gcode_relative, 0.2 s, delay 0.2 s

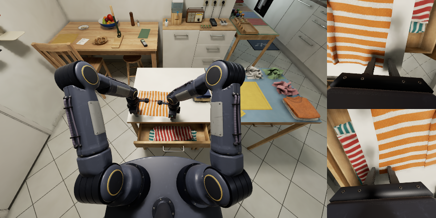R 473 -62 834, 2 0 -100, 99 -15 2, 34. L 503 190 835, 1 -1 -100, -100 5 -1, 34. Base. Head 0 56. Camera 45 0 1571, 56 0 -83, 0 -100 0

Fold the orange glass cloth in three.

T1 G91 G1 X0.0 Y0.0 Z-1.5 A0.0 B0.0 C0.0 S27.9
T2 G91 G1 X-0.1 Y-0.2 Z-0.6 A0.2 B0.0 C0.0 S27.9
